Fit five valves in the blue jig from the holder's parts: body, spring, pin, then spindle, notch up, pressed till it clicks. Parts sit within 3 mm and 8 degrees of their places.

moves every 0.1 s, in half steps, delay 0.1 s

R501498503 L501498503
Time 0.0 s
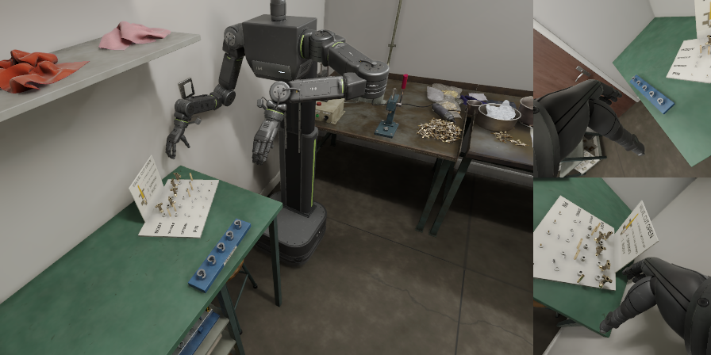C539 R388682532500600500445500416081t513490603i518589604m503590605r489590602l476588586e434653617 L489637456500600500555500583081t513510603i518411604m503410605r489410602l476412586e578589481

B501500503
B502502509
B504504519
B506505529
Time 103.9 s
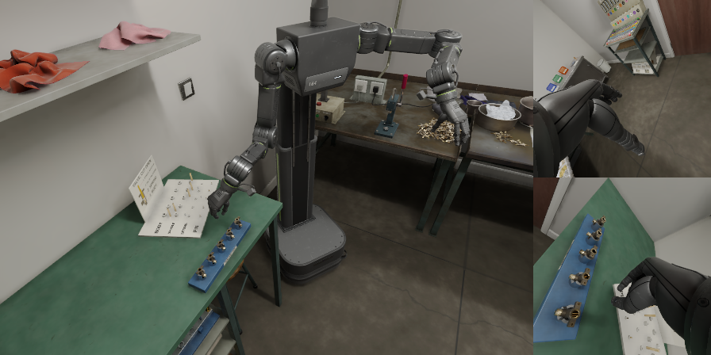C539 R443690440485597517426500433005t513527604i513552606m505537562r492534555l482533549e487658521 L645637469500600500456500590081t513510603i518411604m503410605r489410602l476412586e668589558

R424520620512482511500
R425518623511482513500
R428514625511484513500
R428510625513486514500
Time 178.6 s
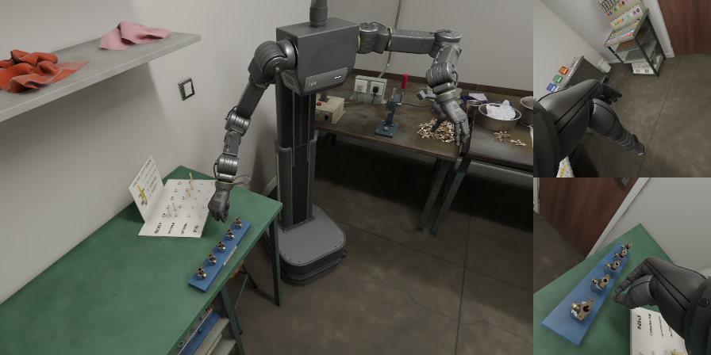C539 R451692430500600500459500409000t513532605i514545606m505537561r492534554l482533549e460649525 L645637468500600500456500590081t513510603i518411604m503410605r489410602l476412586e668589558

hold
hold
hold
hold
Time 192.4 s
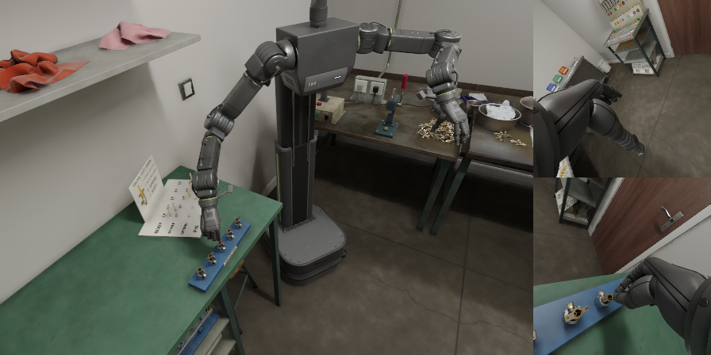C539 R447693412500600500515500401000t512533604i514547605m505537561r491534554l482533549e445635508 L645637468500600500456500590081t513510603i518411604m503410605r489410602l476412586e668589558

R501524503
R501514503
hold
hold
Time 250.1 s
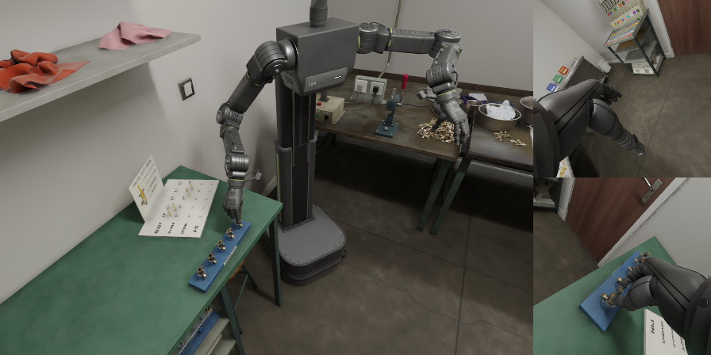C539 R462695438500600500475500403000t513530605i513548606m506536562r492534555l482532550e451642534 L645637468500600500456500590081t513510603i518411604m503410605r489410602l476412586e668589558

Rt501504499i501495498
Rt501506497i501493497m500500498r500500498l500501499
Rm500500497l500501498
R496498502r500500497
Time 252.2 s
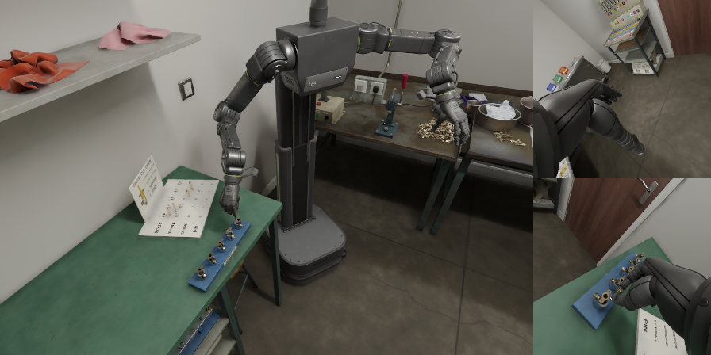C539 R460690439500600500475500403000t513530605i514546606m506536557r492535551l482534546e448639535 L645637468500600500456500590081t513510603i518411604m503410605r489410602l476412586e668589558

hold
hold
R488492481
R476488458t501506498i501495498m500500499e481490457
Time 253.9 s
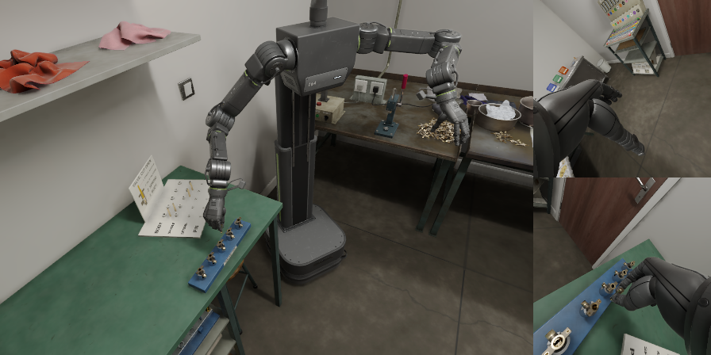C539 R449689419501600507476507403000t513531604i514547606m506536557r492535551l482534546e444635513 L645637469500600500456500590081t513510603i518411604m503410605r489410602l476412586e668589558

R485508445557498493500
R485506445558498492500
R486502455551500492500e536458369
R490496473535500495500
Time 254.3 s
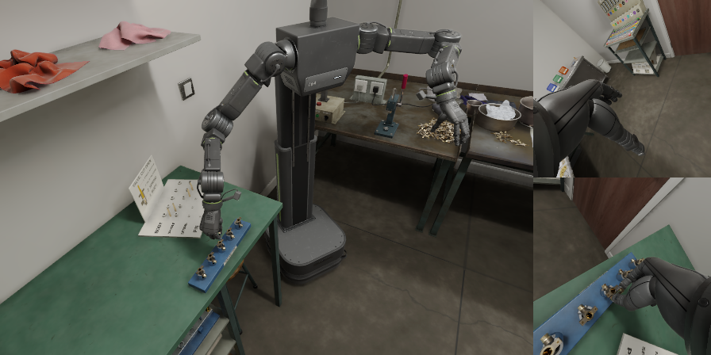C539 R447691412504594533477534409000t513531604i514547606m506536557r492535551l482534546e447630491 L645637468500600500456500590081t513510603i518411604m503410605r489410602l476412586e668589558

hold
R496494500507500500500
hold
R501498503
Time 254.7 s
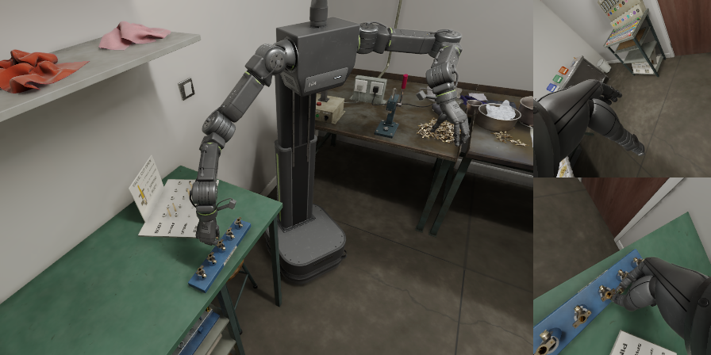C539 R446691410506589544478545413000t513531604i514547606m506536557r492535551l482534546e449627485 L644637468500600500456500590081t513510603i518411604m503410605r489410602l476412586e668589558

hold
R502498501498500499500
R501498503494502494500e489494507
R499498506488506489500e478490518
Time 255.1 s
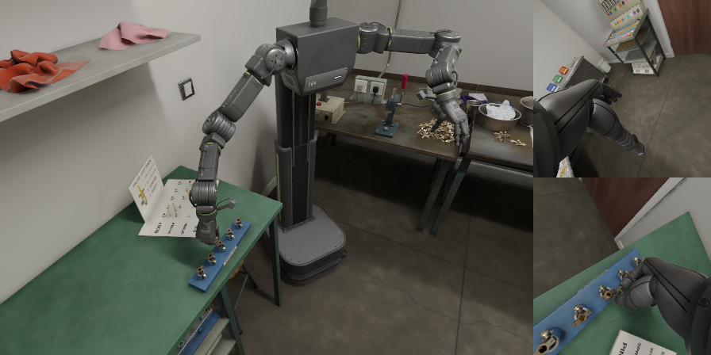C539 R446691410506590544478544413000t513531604i514547606m506536557r492535551l482534546e448627485 L645637468500600500456500590081t513510603i518411604m503410605r489410602l476412586e668589558

R498498508480510479500
R496496507473512475500
R496496507473512475500
R496496507479510481500
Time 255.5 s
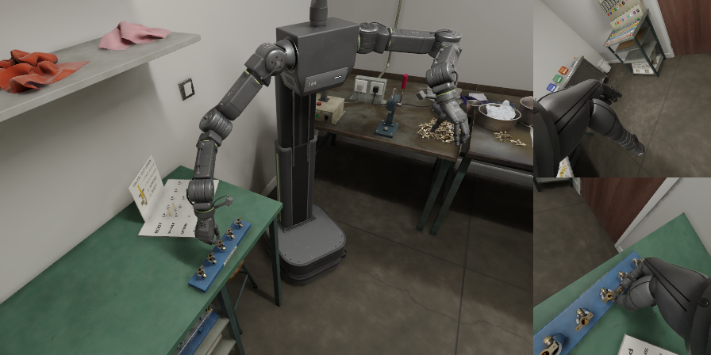C539 R446691410518592534478537410000t513531604i514547606m506536557r492535551l482534546e444627491 L644637468500600500456500590081t513510603i518411604m503410605r489410602l476412586e668589558

R497496505486508488500
R498498503
R501498503498502496500
hold
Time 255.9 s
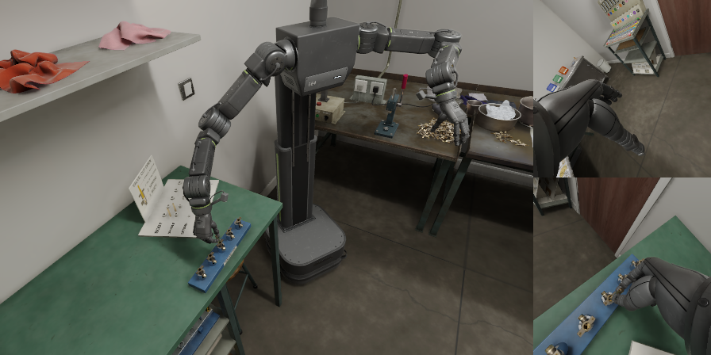C539 R446691410525593526477532408000t513531604i514547606m506536557r492535551l482534546e443628494 L645637468500600500456500590081t513510603i518411604m503410605r489410602l476412586e668589558

hold
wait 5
R501500503
R501504503
R501508503
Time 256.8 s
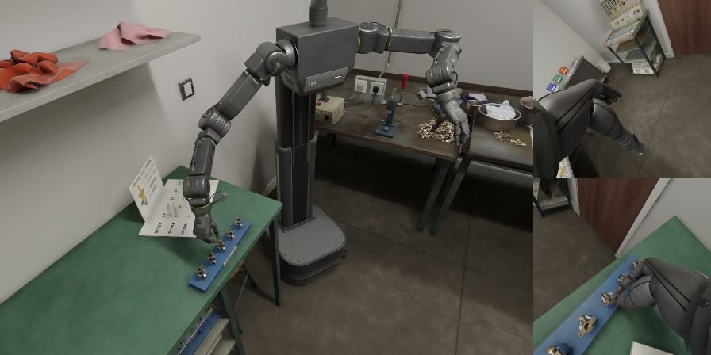C539 R446691410526593526477532408000t513531604i514547606m506536557r492535551l482534546e444628494 L645637468500600500456500590081t513510603i518411604m503410605r489410602l476412586e668589558

R501508503
R499506502
R498504499
R499502502490500501500
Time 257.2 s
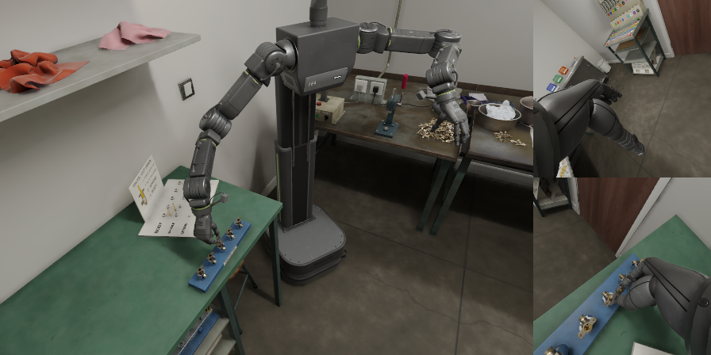C539 R446692410526593526477532408000t513531604i514547606m506536557r492535551l482534546e444628494 L645637468500600500456500590081t513510603i518411604m503410605r489410602l476412586e668589558

R502500508476500505500
R504498516463500509500
R506498522455500511500
R504500521457500510500
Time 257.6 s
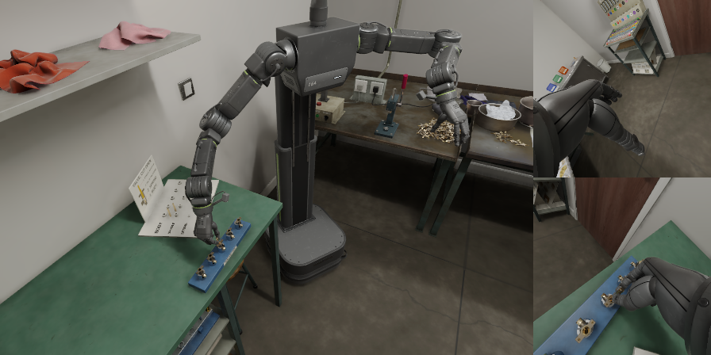C539 R446693410523596514476520405000t513531604i514547606m506536557r492535551l482534546e443631502 L644637468500600500456500590081t513510603i518411604m503410605r489410602l476412586e668589558

R504504516471500506500
R503510511482500503500
R501514505
R501516505495500501500
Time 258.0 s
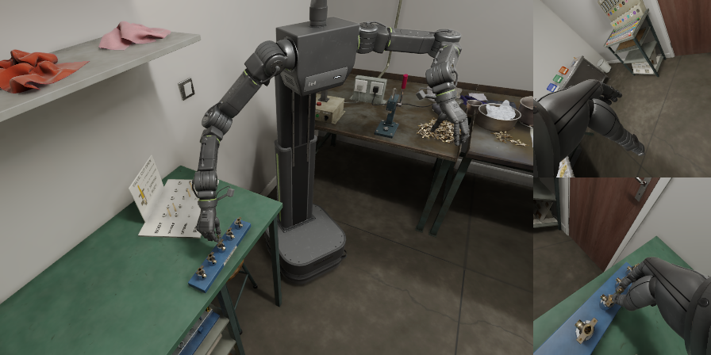C539 R447694412519598498476503403000t513531604i514547606m506536557r492535551l482534546e443634509 L645637469500600500456500590081t513510603i518411604m503410605r489410602l476412586e668589558

R500512504
R501506505497500501500
hold
R501500503
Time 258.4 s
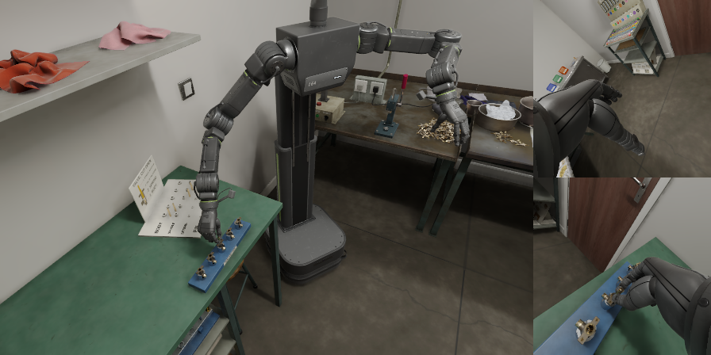C539 R447696412519598497476501403000t513531604i514547606m506536557r492535551l482534546e444635510 L645637468500600500456500590081t513510603i518411604m503410605r489410602l476412586e668589558

hold
hold
hold
hold
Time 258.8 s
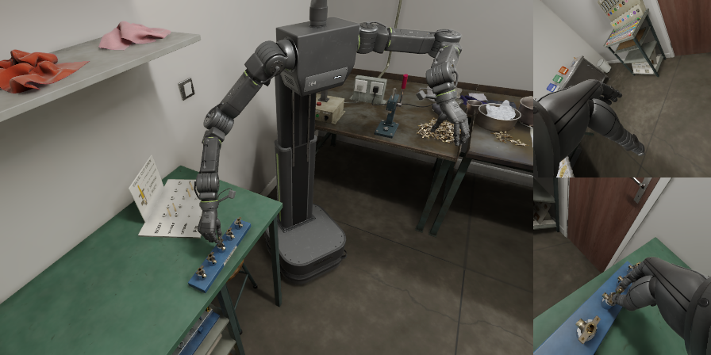C539 R447696412519598496476501403000t513531604i514547606m506536557r492535551l482534546e444635510 L645637468500600500456500590081t513510603i518411604m503410605r489410602l476412586e668589558

Rt501504499i500495499
Rt500502500i500498500
Rt500499500i500501500
Rt500499500
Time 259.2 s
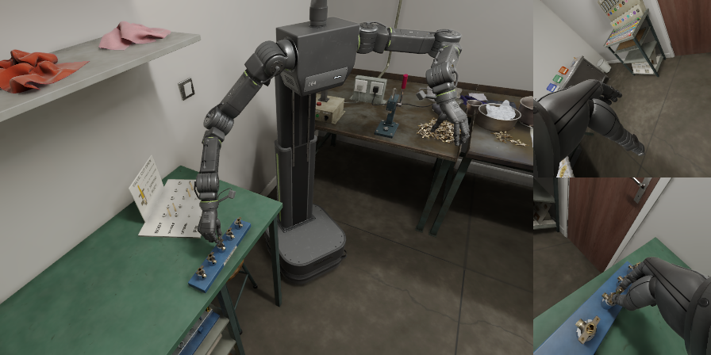C539 R447696412519598496476501403000t513530605i514548606m506536557r492535551l482534546e444635510 L645637468500600500456500590081t513510603i518411604m503410605r489410602l476412586e668589558

Rt500498499i500502499
Rt500498500i500502500
Rt500495500i500506500m500500501r500500501
Ri499506500m500500502r500500502l500500501
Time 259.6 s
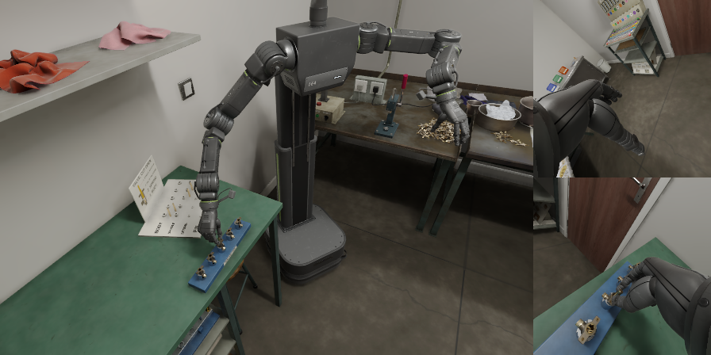C539 R447696412519598496476501403005t513527604i514552606m506536557r492535551l482534546e444635510 L645637468500600500456500590081t513510603i518411604m503410605r489410602l476412586e668589558

Rm500500504r500499503l500500502
Ri499502500m499500504l500500502
R501496503r500499502
R501482503m500500502r500500502l501499503
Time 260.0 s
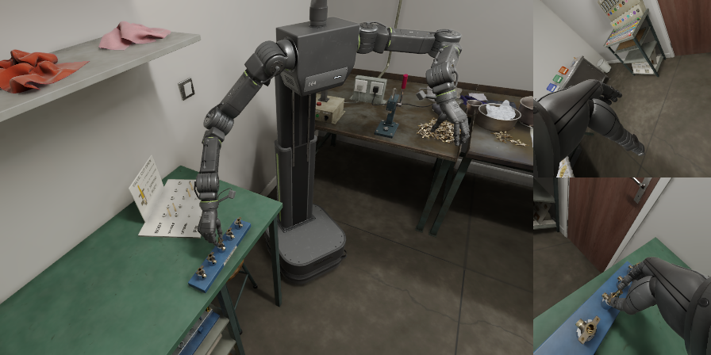C539 R447696412519598496476501403008t513525604i513555606m505536561r492534554l482534547e444635510 L645637468500600500456500590081t513510603i518411604m503410605r489410602l476412586e668589558

R499466502499500502500
R500458496501500510500l500500501
R501458487504500521500l500500501
R500474479506500529500
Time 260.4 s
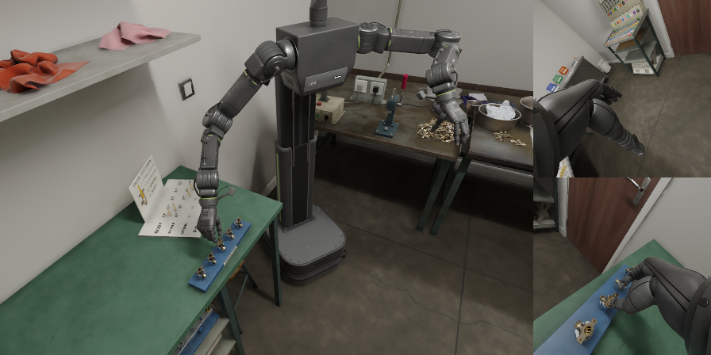C539 R447691412515599497476501403009t513524604i513555606m506536562r492534555l482533550e443633509 L644637468500600500456500590081t513510603i518411604m503410605r489410602l476412586e668589558

R500492477505500531500
R499508481505500524500
R499516490
R498518499
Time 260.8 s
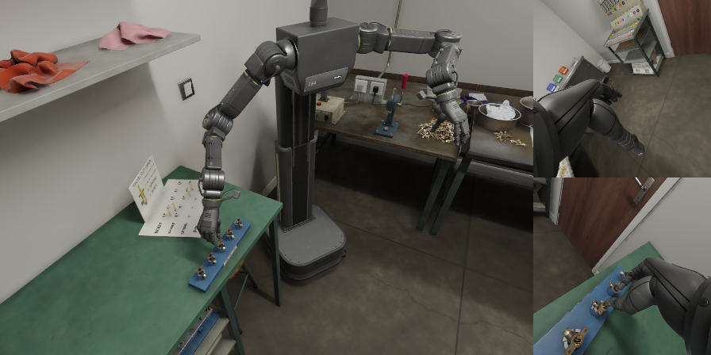C539 R446691408501600500476500403008t513525604i513555606m506536562r492534555l482533550e444634505 L645637468500600500456500590081t513510603i518411604m503410605r489410602l476412586e668589558

R498518503
R499520506t499498501
R498522503
hold
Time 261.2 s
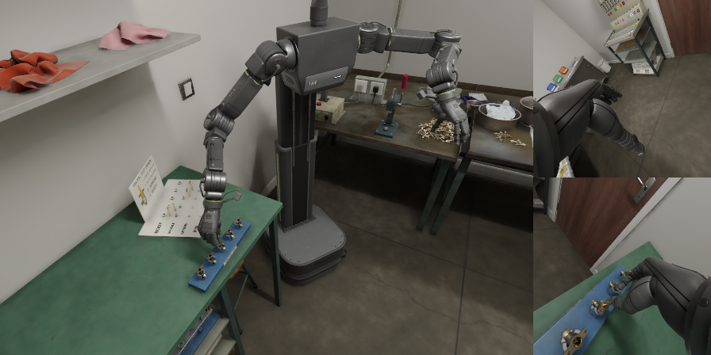C539 R446691408500600500476500403005t514528604i513555606m506536562r492534555l482533550e445634504 L645637469500600500456500590081t513510603i518411604m503410605r489410602l476412586e668589558

Rt498495502
R495522501t498494502
Rt497493502
R496514502t497492502
R496504502t497492502
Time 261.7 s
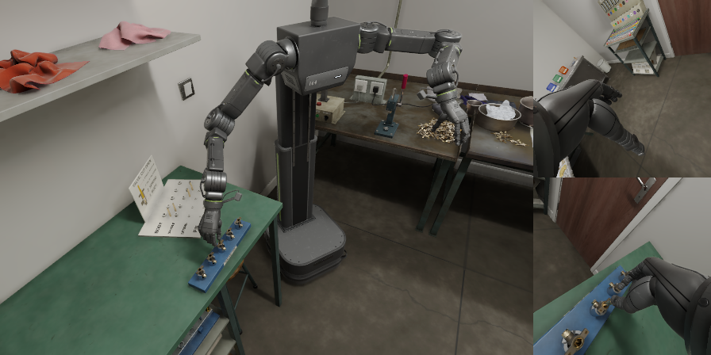C539 R446691408500600500476500403005t514528604i513555606m506536562r492534555l482533550e445634504 L645637469500600500456500590081t513510603i518411604m503410605r489410602l476412586e668589558

R496494502t497491502
R496486502t498493501
R498484503
Rt500499500
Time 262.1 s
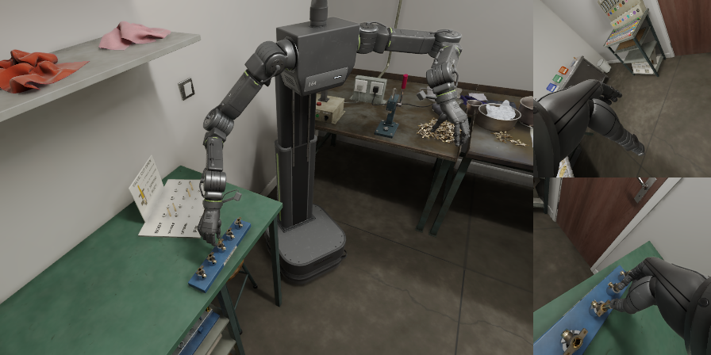C539 R446690408500600501476501403014t511519606i513555606m506536562r492534555l482533550e444633505 L644637468500600500456500590081t513510603i518411604m503410605r489410602l476412586e668589558

Rt501504499
hold
Rt501504499
hold
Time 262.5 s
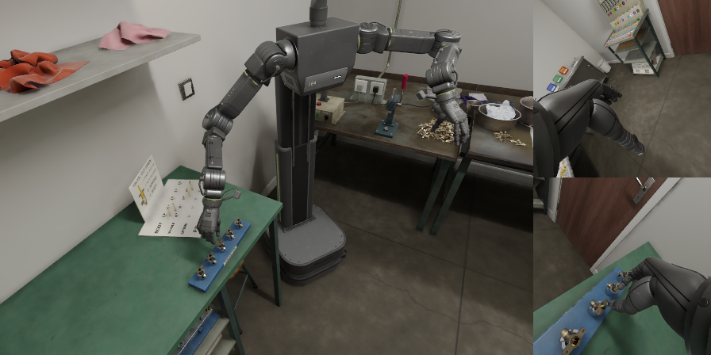C539 R446689409500600500476501403011t512522605i513555606m506536562r492534555l482533550e444633505 L645637469500600500456500590081t513510603i518411604m503410605r489410602l476412586e668589558

hold
hold
R500474504e487488502
R496454511500502500500i500499500e479482509
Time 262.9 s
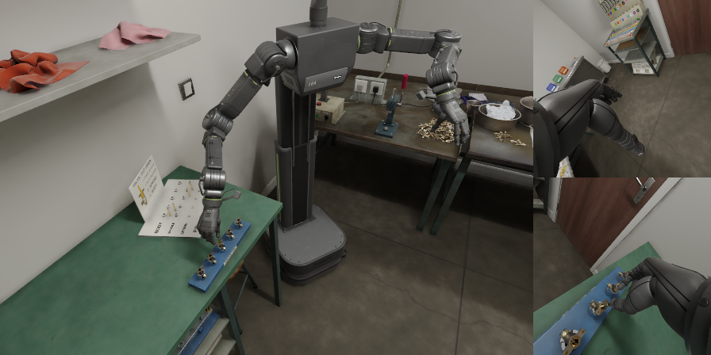C539 R446688408500600501476501403009t512524605i513555606m506536562r492534555l482533550e443633505 L645637468500600500456500590081t513510603i518411604m503410605r489410602l476412586e668589558

R479442536500510500500t500501500
R464446567500520500500
R446460598500530500500
R435474617500536500500
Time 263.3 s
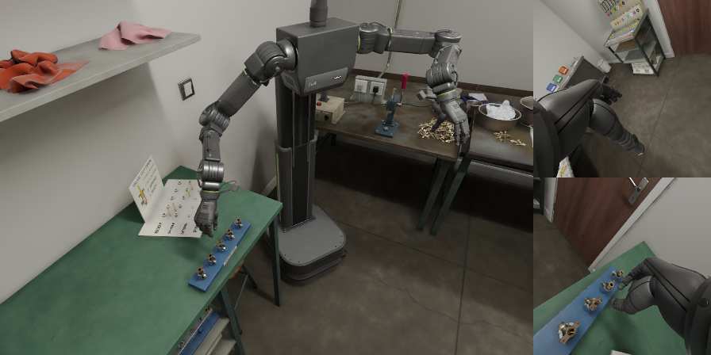C539 R442680416500600500468500405008t512524605i513554606m506536562r492534555l482533550e439631513 L645637468500600500456500590081t513510603i518411604m503410605r489410602l476412586e668589558

R428490629500540500500
R425500635502542501500
R424506636502542501500
R424510636502542501500e522500614
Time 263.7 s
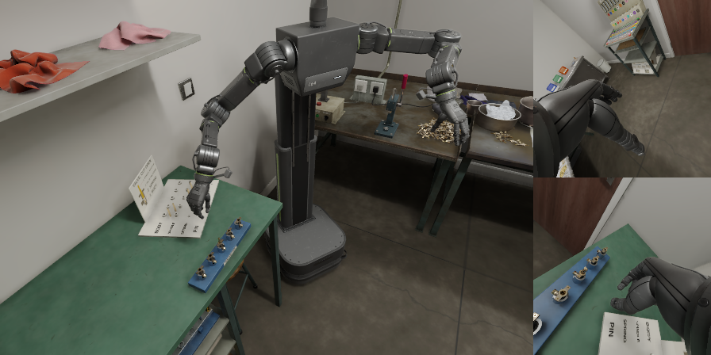C539 R432679433501600500451500413008t512525605i513554606m506536562r492534555l482533550e440632532 L645637469500600500456500590081t513510603i518411604m503410605r489410602l476412586e668589558

R424512636501542503500e527496610
R424514636501542503500e533492604
R424516636501542503500e537492597
R425518635500542500500
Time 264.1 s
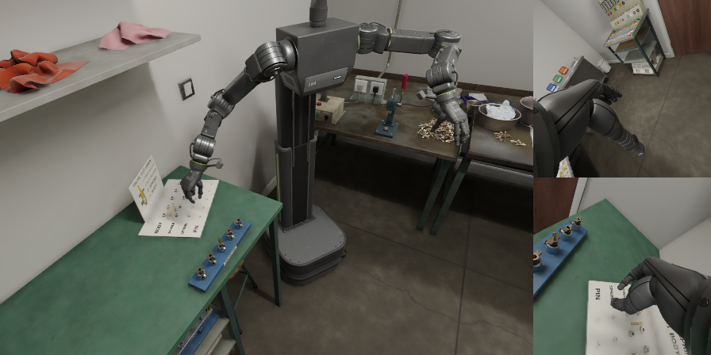C539 R420681454500600500433500426008t512525605i513554606m506536562r492534555l482533550e445631549 L645637468500600500456500590081t513510603i518411604m503410605r489410602l476412586e668589558

R426522633500540500500
R427526631500540500500
R430536626502538501500
R435548617502536501500
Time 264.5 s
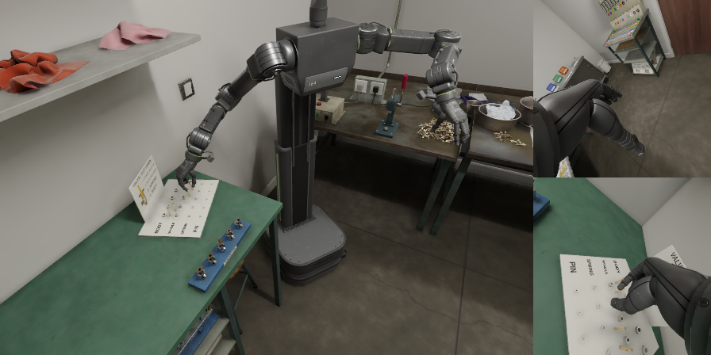C539 R409685475500600500418500443008t512525605i513554606m506536562r492534555l482533550e452630561 L645637468500600500456500590081t513510603i518411604m503410605r489410602l476412586e668589558

R451554589502528501500
R468554560502518501500
R484540532
hold
